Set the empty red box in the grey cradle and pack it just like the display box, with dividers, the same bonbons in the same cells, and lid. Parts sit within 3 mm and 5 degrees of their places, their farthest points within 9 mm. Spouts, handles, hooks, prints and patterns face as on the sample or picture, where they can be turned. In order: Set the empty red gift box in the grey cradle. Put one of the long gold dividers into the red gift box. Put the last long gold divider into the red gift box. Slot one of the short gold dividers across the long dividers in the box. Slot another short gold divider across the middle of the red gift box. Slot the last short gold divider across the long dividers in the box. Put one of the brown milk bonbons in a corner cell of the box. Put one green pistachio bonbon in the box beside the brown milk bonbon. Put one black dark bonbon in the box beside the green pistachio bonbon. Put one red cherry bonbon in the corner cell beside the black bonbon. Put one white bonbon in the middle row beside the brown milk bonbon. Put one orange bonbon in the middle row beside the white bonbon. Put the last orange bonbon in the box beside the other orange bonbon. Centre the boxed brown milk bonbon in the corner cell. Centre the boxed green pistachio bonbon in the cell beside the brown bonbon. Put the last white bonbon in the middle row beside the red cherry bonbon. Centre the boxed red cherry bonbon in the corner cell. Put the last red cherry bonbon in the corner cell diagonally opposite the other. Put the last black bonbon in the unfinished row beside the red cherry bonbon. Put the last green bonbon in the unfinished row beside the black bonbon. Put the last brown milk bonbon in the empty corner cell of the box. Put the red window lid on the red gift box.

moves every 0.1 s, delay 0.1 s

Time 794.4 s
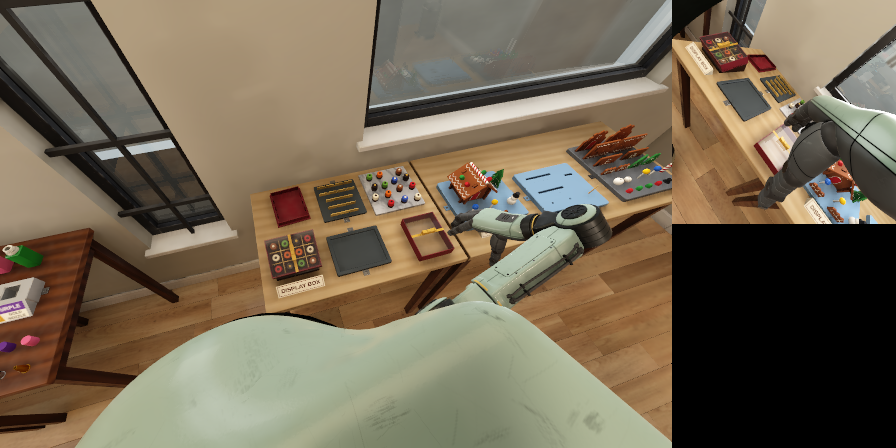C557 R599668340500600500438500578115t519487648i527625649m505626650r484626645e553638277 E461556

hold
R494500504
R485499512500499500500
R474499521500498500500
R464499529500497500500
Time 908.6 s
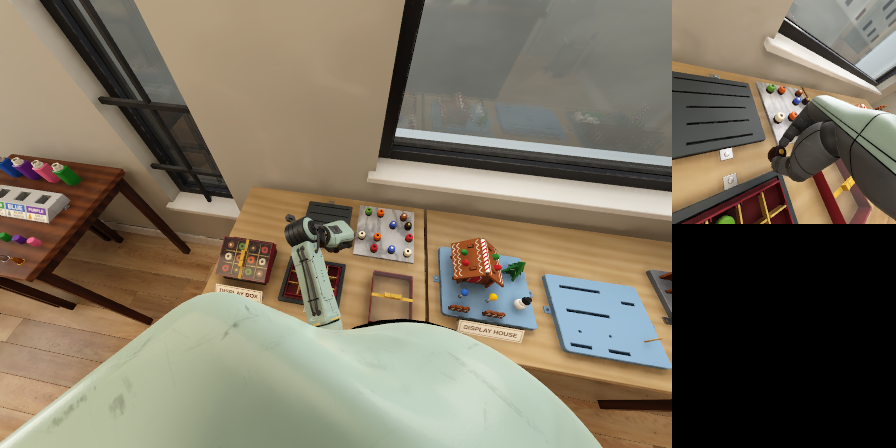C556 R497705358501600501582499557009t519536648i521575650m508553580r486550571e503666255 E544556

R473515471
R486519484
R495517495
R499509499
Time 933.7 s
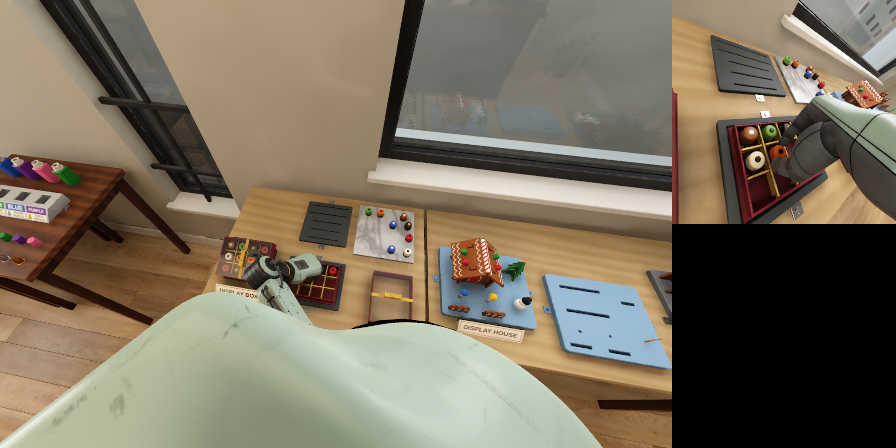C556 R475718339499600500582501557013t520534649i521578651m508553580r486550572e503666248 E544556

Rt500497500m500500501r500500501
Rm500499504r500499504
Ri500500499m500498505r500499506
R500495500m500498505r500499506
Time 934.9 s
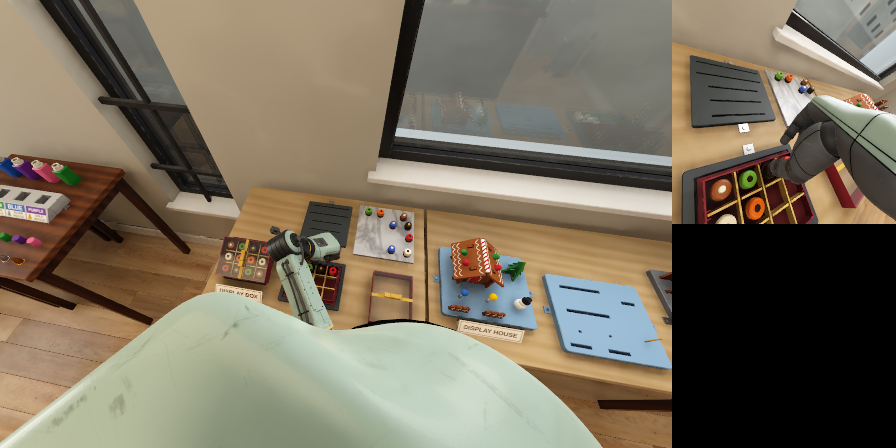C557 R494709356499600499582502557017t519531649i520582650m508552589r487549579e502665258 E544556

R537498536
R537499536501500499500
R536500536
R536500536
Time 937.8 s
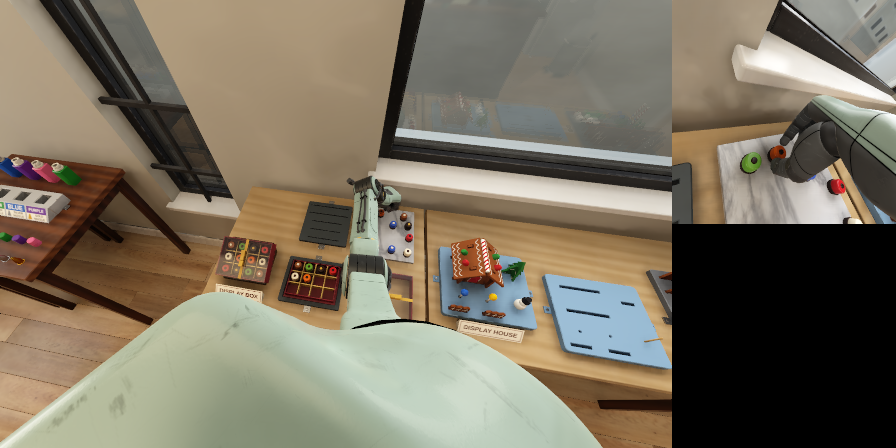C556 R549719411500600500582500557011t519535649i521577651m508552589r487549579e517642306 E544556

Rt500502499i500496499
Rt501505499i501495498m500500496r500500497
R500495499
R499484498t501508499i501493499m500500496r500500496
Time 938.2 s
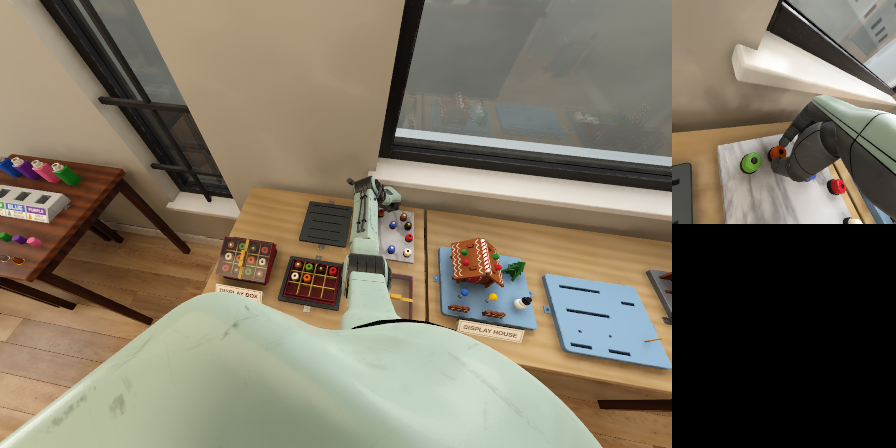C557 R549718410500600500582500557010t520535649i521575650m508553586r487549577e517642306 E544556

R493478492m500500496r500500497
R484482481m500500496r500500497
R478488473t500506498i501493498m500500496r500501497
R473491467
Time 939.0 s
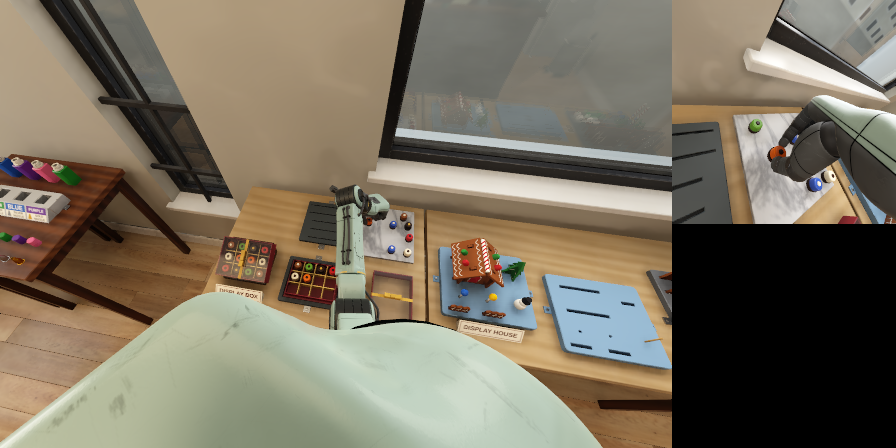C556 R530708389500600501582499557009t520535649i521574651m508553580r487550572e508659279 E544556

R465499458
R465500459
R465501459
R465501458
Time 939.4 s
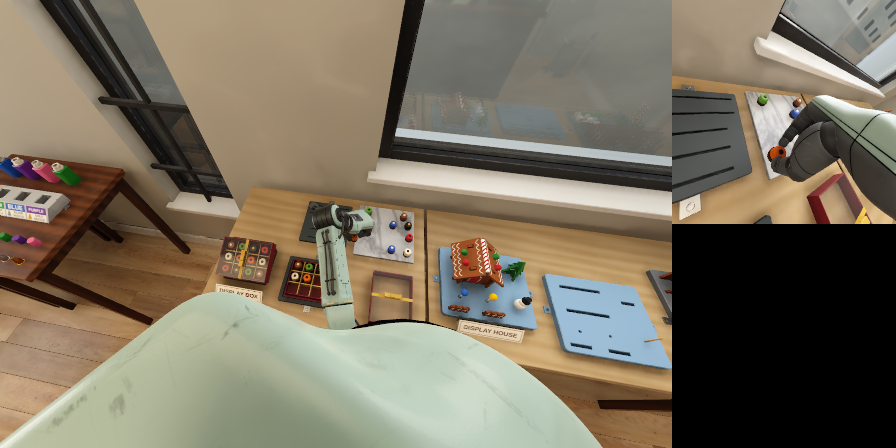C556 R514708371500600501582499557009t520535649i521574651m508553580r487550572e505664263 E544556

R465501458
R464502458
R465502459
R465503459
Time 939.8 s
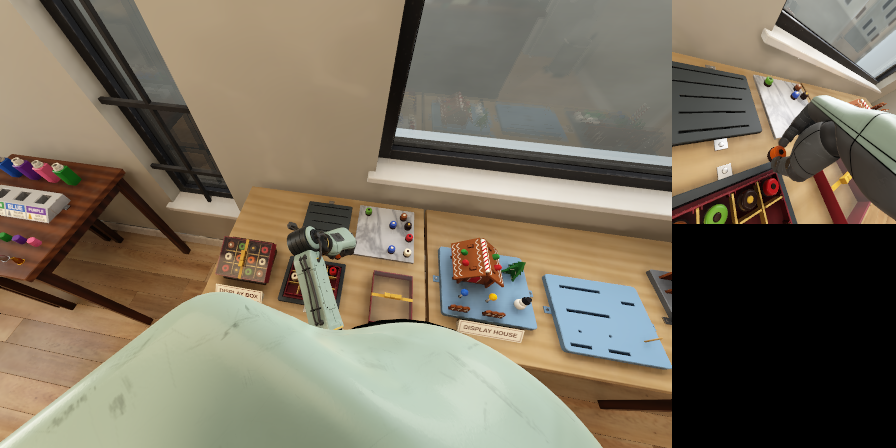C556 R497708350501600501582499557009t520535649i521574651m508553580r487550572e505666250 E544556

R466505460
R475509471
R486513484
R494511494
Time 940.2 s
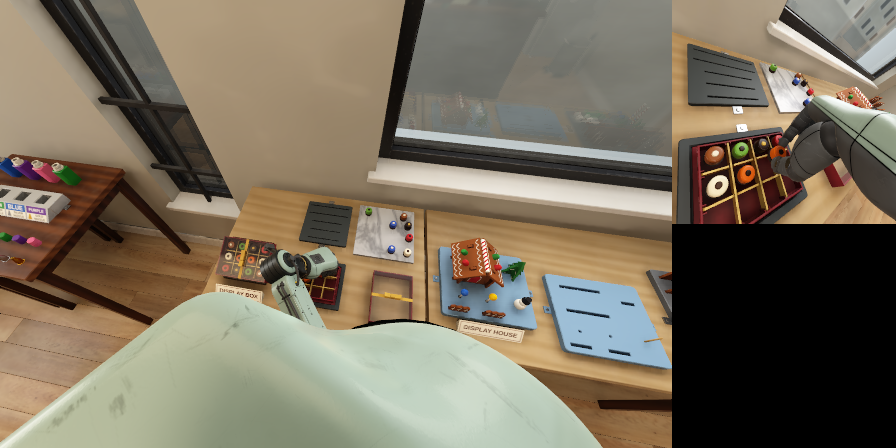C556 R486712338501600501582499557009t520535649i521574651m508553580r487550572e507667243 E544556

hold
hold
R500500499
hold
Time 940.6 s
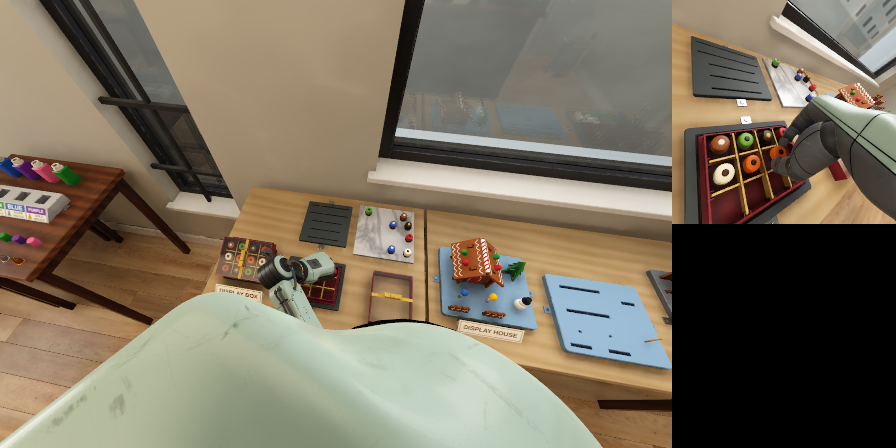C556 R486713337500600500582500557009t520535649i521574651m508553580r487550572e507667243 E544556

Rt501507499r500500499
R500502500
R501506500
R501510499
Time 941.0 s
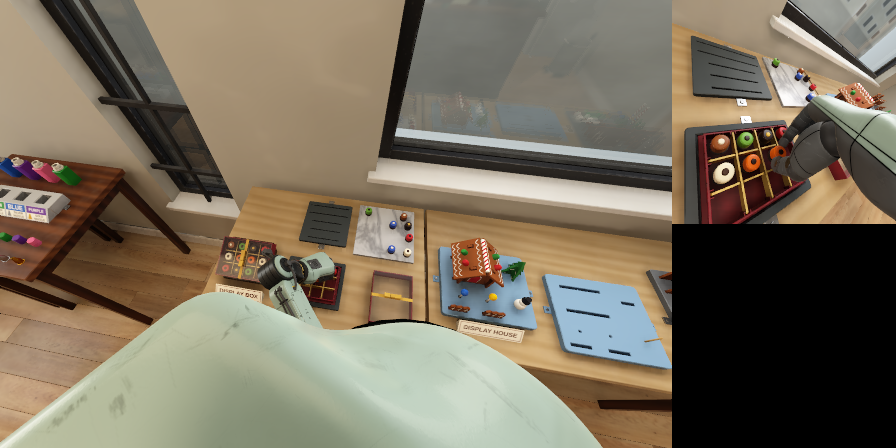C556 R486714337500600500582500557009t520535649i521574651m508553580r487550571e507667243 E544556

R501511499
R500509500
R500505500
hold
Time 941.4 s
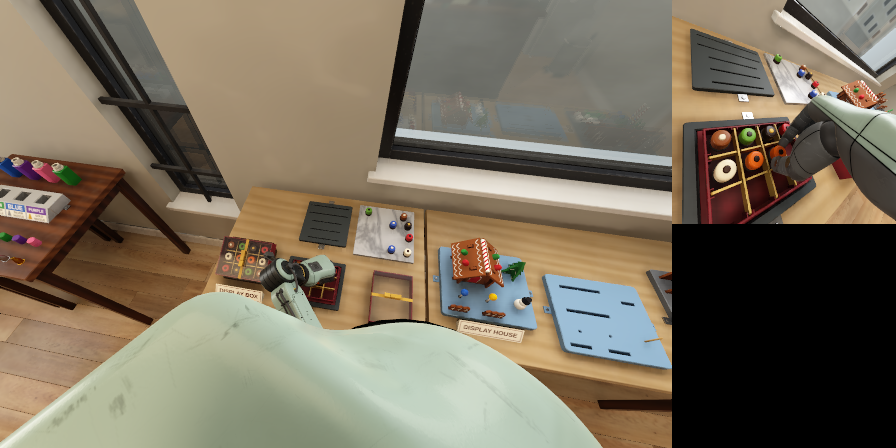C556 R486718337500600500582500557009t520535649i521574651m508553580r487550571e507667242 E544556

hold
Rt501506499i500495499
Rt500502500i500498500
Rt500499500i501500500
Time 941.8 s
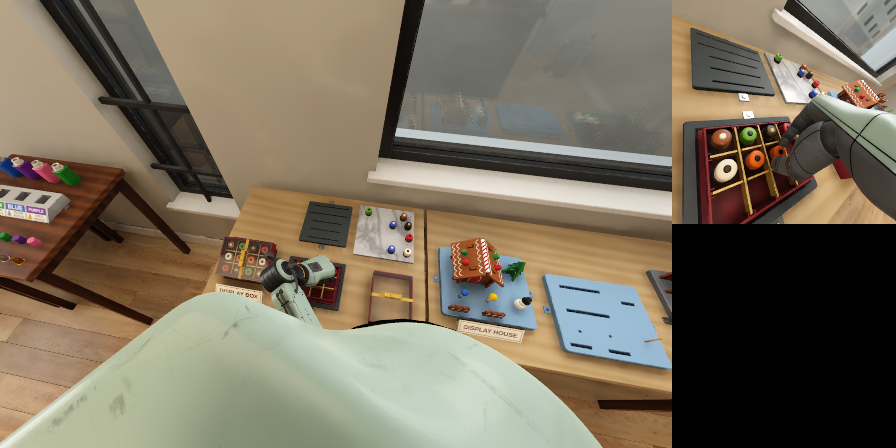C556 R486718337500600500582500557010t520535649i521575651m508553580r487550571e507667242 E544556

Ri501500500
Rt500499500i500501500
hold
Rt500498500i499503500
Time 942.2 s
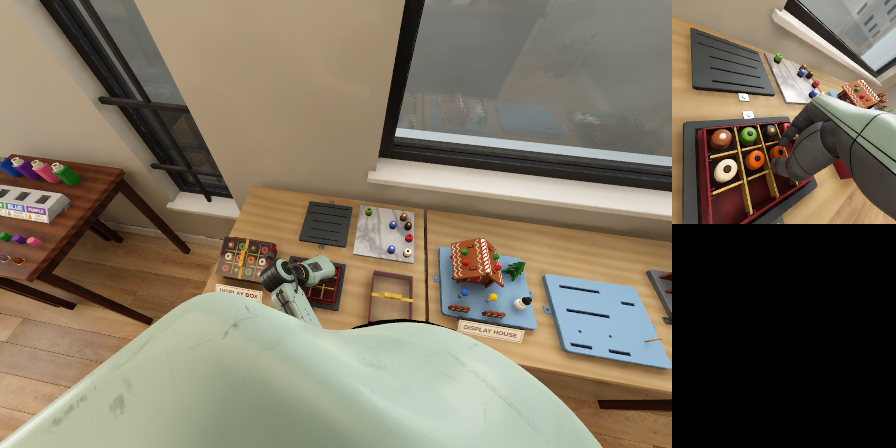C556 R486718337500600500582500557012t520533649i521576651m508553580r487550571e507667242 E544556

Rt500495499i499506499m500500502r500500502
Rt500497499i499505499r500499505
Rt500499499m500500503r500499506
Rt500501500m500500503r500499505
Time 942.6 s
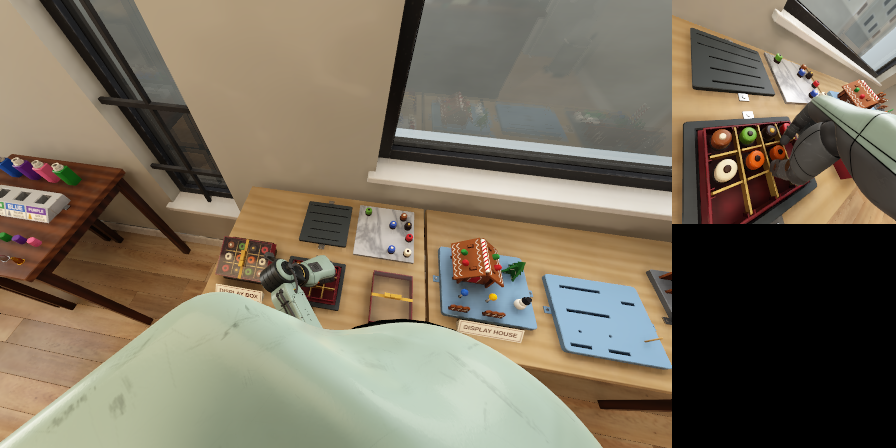C556 R486718337500600500582500557018t519530648i520581650m508553583r487549576e507667242 E544556

R500495500r500500503
R500489500m500500503r500500502
R500490500i500499500
Rm500500503
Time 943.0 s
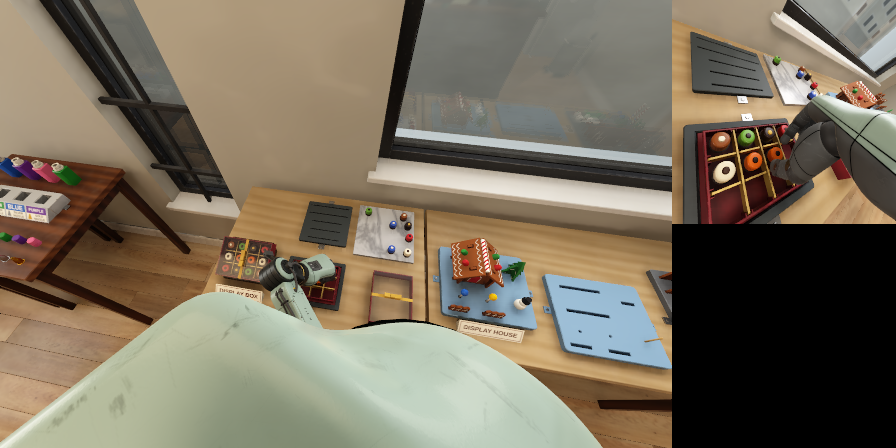C556 R486715337500600500582500557018t520531649i520582650m508552586r487549579e507667242 E544556

R500499500m500500503
hold
Rm500500502
R501503500
R502506500
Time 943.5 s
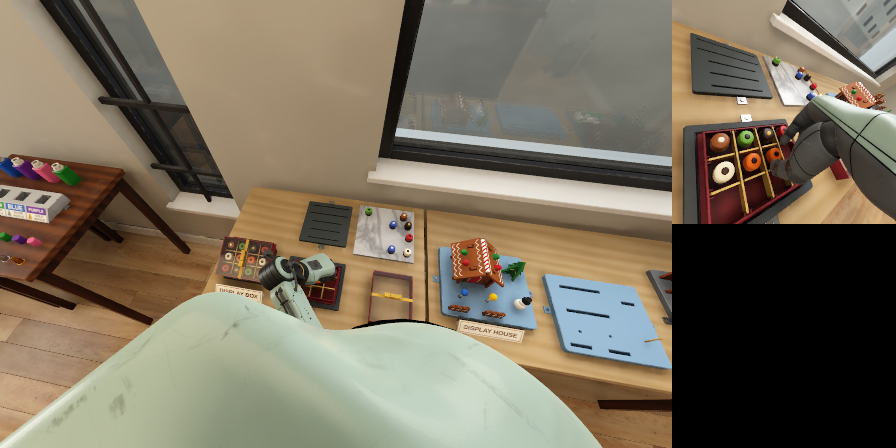C556 R486715337500600500582500557017t520531649i520581650m508552589r487549579e507667242 E544556

R502507500
R501507500
R500505500
R500502500
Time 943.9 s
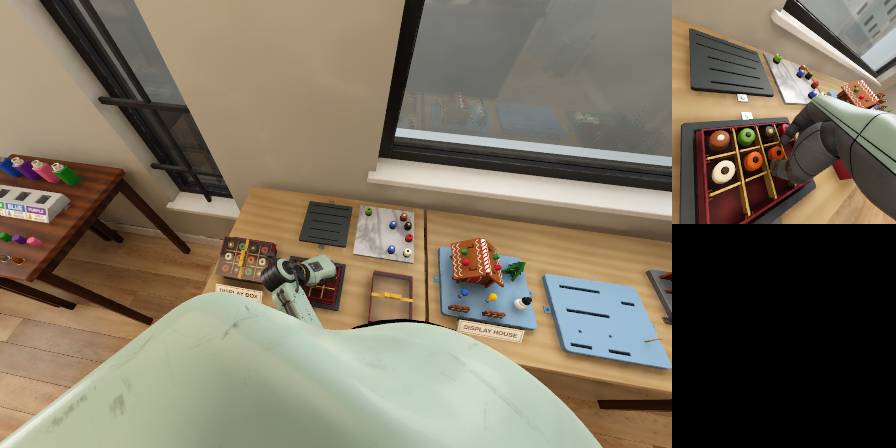C556 R487718337500600500582500557017t520531649i520581650m508552590r487549579e508667242 E544556

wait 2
Rt500503500i500497500
Rt500505500i500495500
Ri500495500
Rt500504500i501495500
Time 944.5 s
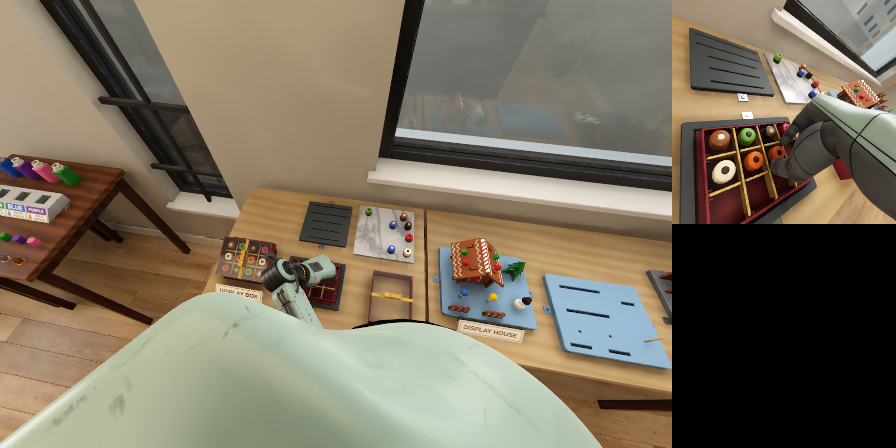C556 R487718337500600500582500557011t520535649i521577650m508552590r487549579e508667242 E544556

Rt500504500i501495500
Rt500504500i501495500
Rt500501500i500498500
Rt500501499i500498499m500500498r500500499
Rr500500498
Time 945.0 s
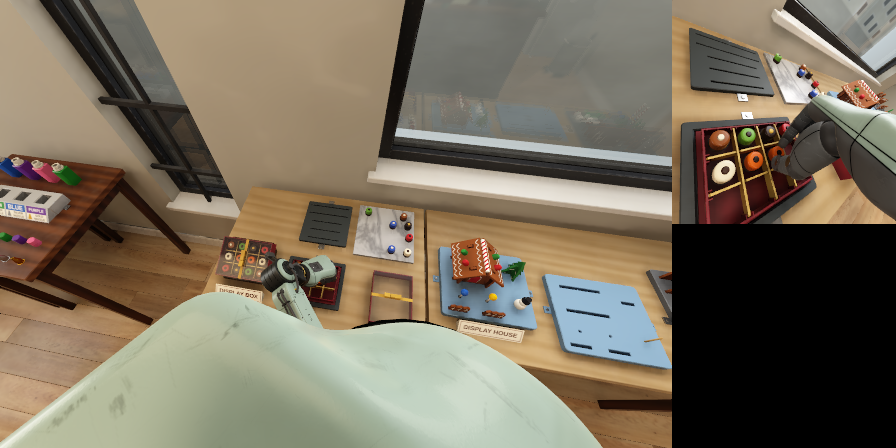C556 R487718337500600500582500557007t520537649i521574651m508552590r487549579e508667242 E544556

Rt500503499i500497499m500500497
Rr500500498
Rt500503500
hold
hold
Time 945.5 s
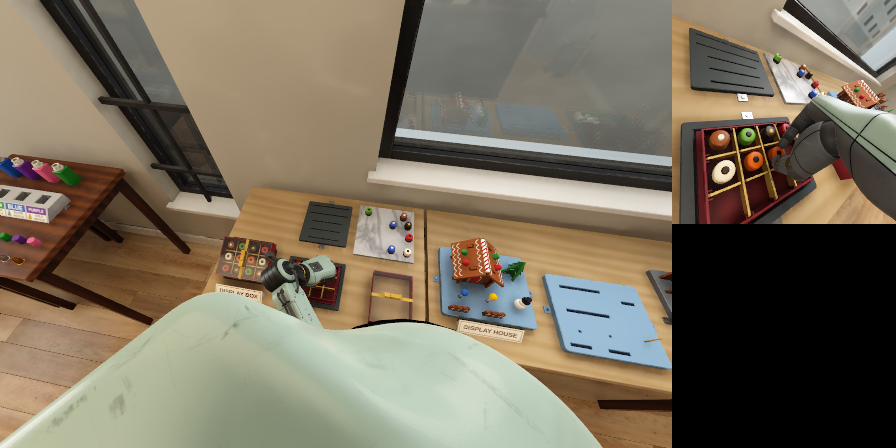C556 R487718337500600500582500557005t520538649i521572650m508552586r487549576e508667242 E544556

R499500500
hold
R499501500
R499501500
R499500500
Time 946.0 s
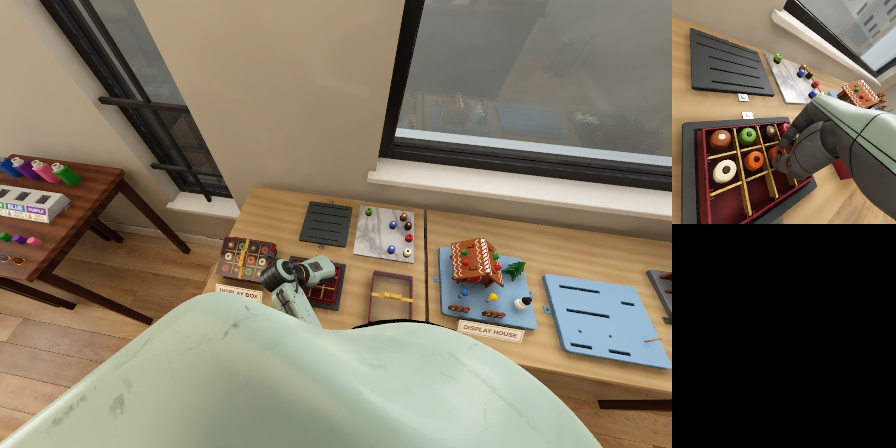C556 R486718337500600500582500557004t520539648i521572650m508552586r487549576e507667242 E544556

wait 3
Rt500499500i500501500
Rt500496500i499505500m500500502r500500502
Rt500493500i499508500m500500503r500500503
Rt500493500i499508500
hold
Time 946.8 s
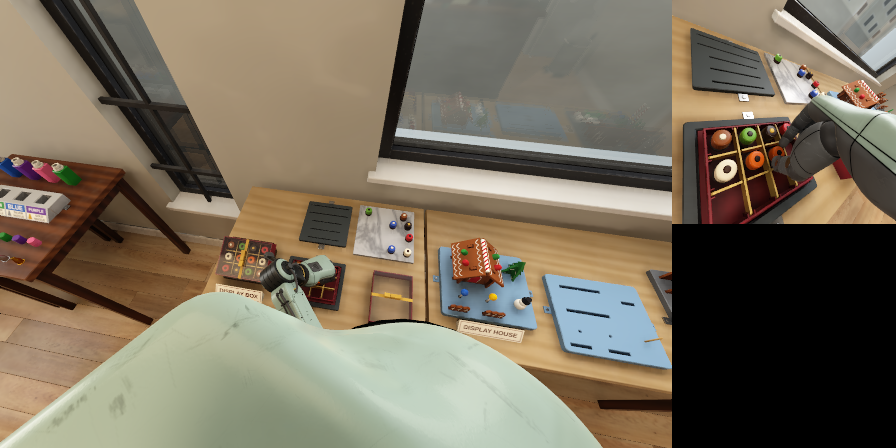C556 R486718337500600500582500557012t519534648i521578650m508552589r487549579e507667242 E544556

hold
hold
hold
R500495500
R500489500
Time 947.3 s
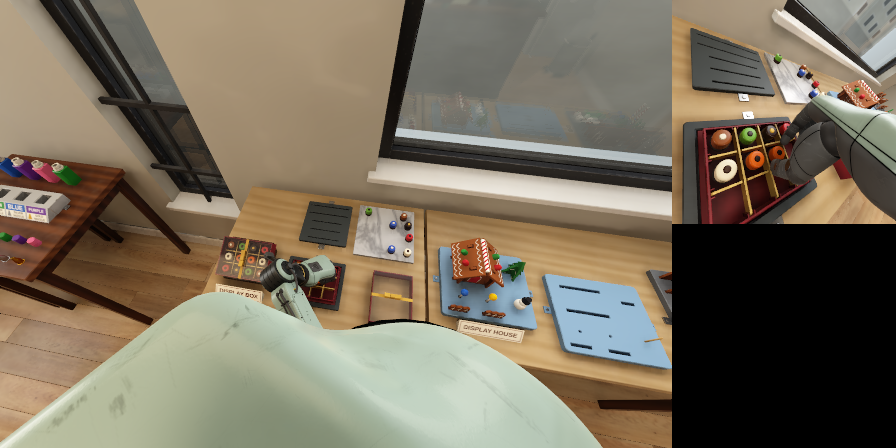C556 R486718337500600500582500557017t519531648i520581650m508552589r487549579e507667242 E544556

R500490500
hold
hold
hold
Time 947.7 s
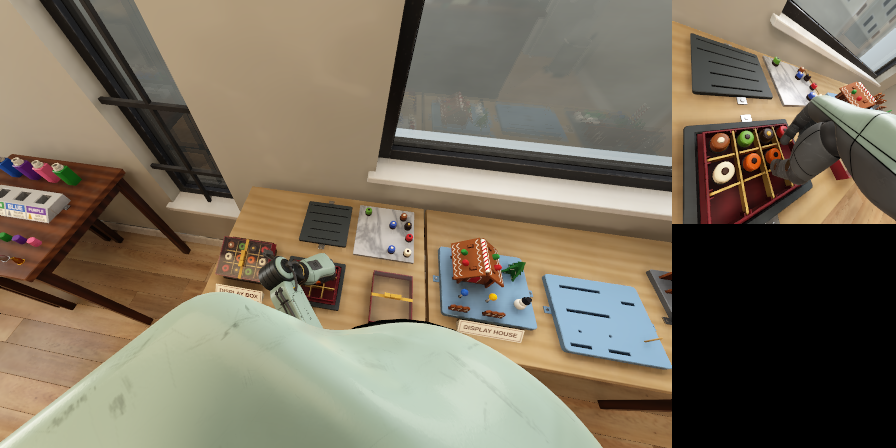C556 R486715337500600500582500557017t519531648i520581650m508552589r487549579e507667243 E544556

R496495503
R490491508
R480493515
R471496522
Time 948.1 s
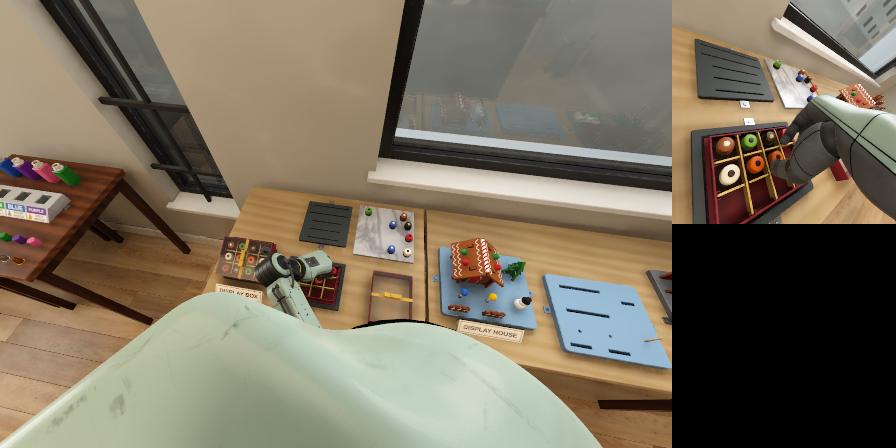C556 R481712341500600500582500557017t519531648i520581650m508552589r487549579e504667247 E544556

R468499525
R469500523
R477502517500500501500
R486504510
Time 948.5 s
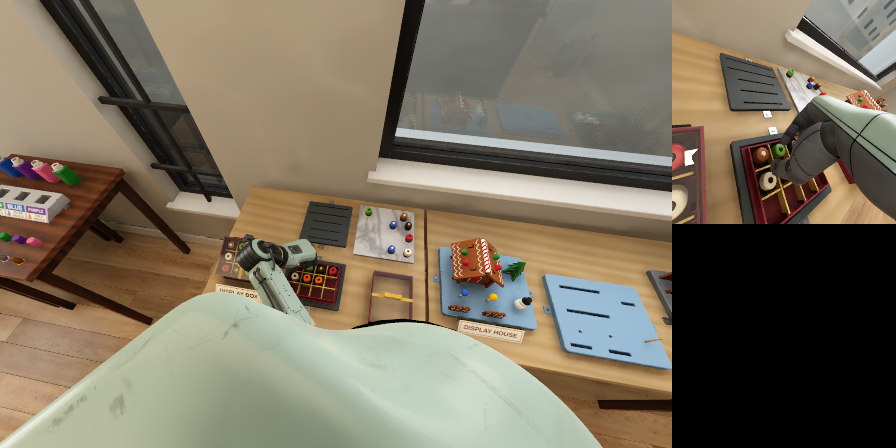C557 R468713351500600500582500557017t519531648i520581650m508552589r487549579e495664259 E544556

R495503504
hold
hold
hold
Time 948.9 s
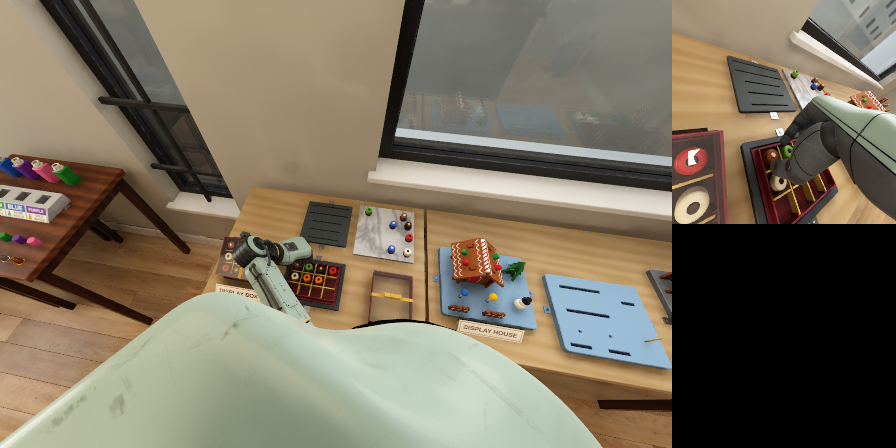C556 R468713351500600500582500557017t519531648i520581650m508552589r487549579e494664260 E544556

hold
R500505500
R499510501
R499512501
R500510500
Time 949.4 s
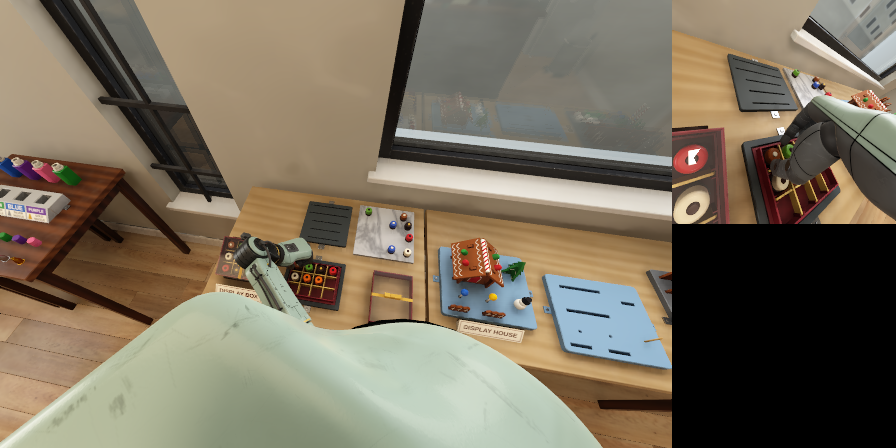C556 R467717352500600500582500557017t519531648i520581650m508552589r487549579e494664260 E544556

R500506500
hold
hold
hold
Rt500503500i500498500
